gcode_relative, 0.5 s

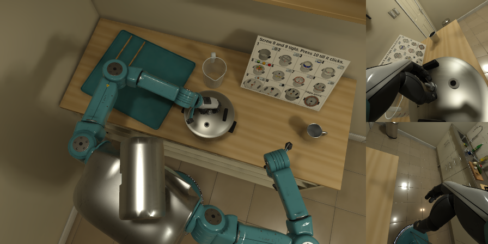R 330 -382 238, 14 27 -95, -41 -86 -30, 66, tips 15 7 124, 21 88 125, 4 88 125. L 461 -20 189, 0 1 -100, -71 70 1, 32, tips 15 -24 124, 24 -70 125, 6 -71 125. Base. Camera 60 -190 1395, 23 19 -95, 51 -86 -5

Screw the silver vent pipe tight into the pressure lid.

T1 G91 G1 X0.0 Y0.0 Z0.0 A0.0 B0.0 C0.0 S65.9
T2 G91 G1 X1.1 Y-0.7 Z0.6 A-0.3 B0.3 C52.8 S32.1
